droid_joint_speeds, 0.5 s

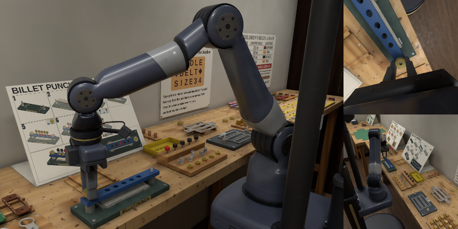R joints -63 41 70 0 69 -14, 297 462 69, 0 0 -100, -97 23 0, 26. Torso joints 451. Base. Camera -239 779 413, 65 -72 -26, -74 -68 3

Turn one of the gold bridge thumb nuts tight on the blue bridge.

[0.01, 0.00, 0.00, 0.01, 0.00, 2.08, 1.00, 0.000, 0.000, 0.000, 0.000]
